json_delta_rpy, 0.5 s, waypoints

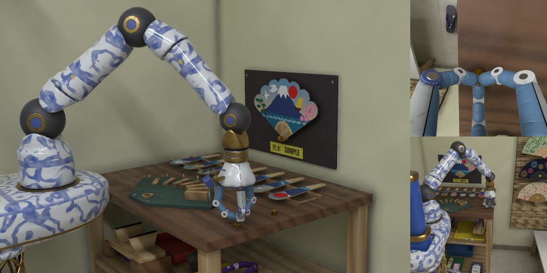R 395 -363 18, 0 0 -100, 42 91 0, 1, tips 0 -9 132, 8 4 132, -6 4 132. Base. Camera -391 -1358 473, 56 80 -19, 82 -58 -3

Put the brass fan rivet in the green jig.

{"arm": {"position": {"x": -0.7, "y": 3.7, "z": 30.4}, "grip": 0.00, "thumb": {"thumb_x": 0.0, "thumb_y": 6.1, "thumb_z": -3.7}, "index": {"index_x": -7.7, "index_y": -4.6, "index_z": -6.0}, "middle": {"middle_x": 9.0, "middle_y": -4.7, "middle_z": -6.4}}, "base": {"forward": -0.1, "left": 0.0, "turn_left": 0.0}}
